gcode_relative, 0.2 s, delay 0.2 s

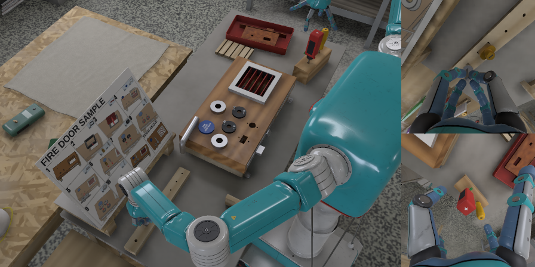R 372 -396 281, -1 1 -100, 0 -100 -1, 100, tips 0 -57 123, 96 0 109, 0 57 123, -90 0 114. L 417 542 87, -1 0 -100, 15 -99 -1, 12, tips 0 11 123, 14 0 123, 0 -14 123, -13 0 123. Base. Camera -47 843 1229, 37 -47 -80, -79 -61 -1

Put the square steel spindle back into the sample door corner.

T1 G91 G1 X0.0 Y0.0 Z0.0 A0.0 B0.0 C0.0 S100.3
T2 G91 G1 X0.0 Y0.0 Z0.0 A0.0 B0.0 C0.0 S1.7
T2 M100 (thumb) 0.0 0.4 0.2
T2 M100 (index) -2.6 0.0 0.2
T2 M100 (middle) 0.0 -1.7 0.3
T2 M100 (ring) 2.5 0.0 0.2
